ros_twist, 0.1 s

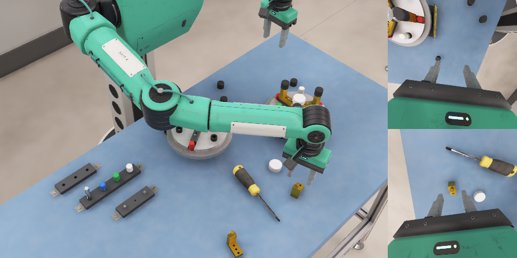R 761 -40 89, 0 0 -100, -95 -32 0, 44. L 394 239 198, 0 0 -100, -100 0 0, 56. Base. Camera 1135 -741 1116, -50 43 -75, 66 75 0

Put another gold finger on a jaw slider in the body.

right_twist: {linear: {x: 0.000, y: -0.002, z: -0.026}, angular: {x: -0.01, y: 0.01, z: -0.08}}
right_gripper: {position: 0.044}
left_twist: {linear: {x: 0.000, y: 0.000, z: 0.000}, angular: {x: 0.00, y: 0.00, z: 0.00}}
left_gripper: {position: 0.056}
cmd_vel: {linear: {x: 0.000, y: 0.000}, angular: {z: 0.00}}
